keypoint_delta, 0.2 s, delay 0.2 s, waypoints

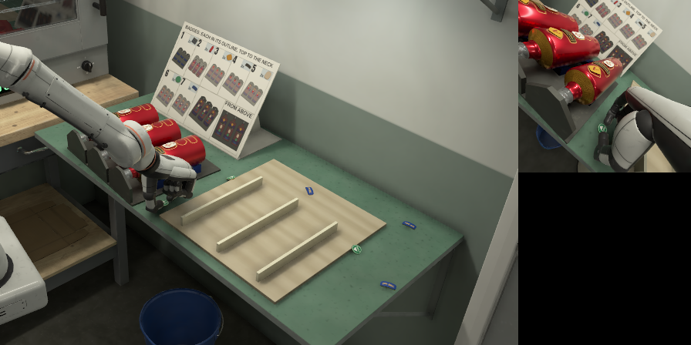R -173 948 1267, 1 100 1, 59 -2 81, 7, tips 25 47 154, 25 87 156, 9 64 89, -14 61 79, -31 59 72. Base. Camera 949, 4 55 84, 100 -7 0

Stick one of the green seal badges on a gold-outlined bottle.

R494439516506500503496500499t500501499i500498499m500500501r499500500l501500501 B500500500
